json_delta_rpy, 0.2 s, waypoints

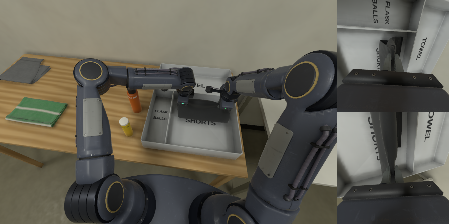R 548 -186 170, 34 -1 -94, 94 0 34, 11. L 550 3 171, 34 -1 -94, 94 -1 34, 8. Base. Head 8 55. Camera 45 10 777, 57 8 -82, 14 -99 0

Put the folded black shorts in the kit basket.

{"right": {"position": {"x": -16.5, "y": -0.8, "z": -12.6}, "rotation": {"roll": 0.3, "pitch": 1.3, "yaw": -0.5}, "grip": 0.06}, "left": {"position": {"x": -16.8, "y": -0.4, "z": -12.7}, "rotation": {"roll": 0.1, "pitch": 1.5, "yaw": 0.1}, "grip": 0.05}, "head": {"pan": -0.1, "tilt": 0.0}}
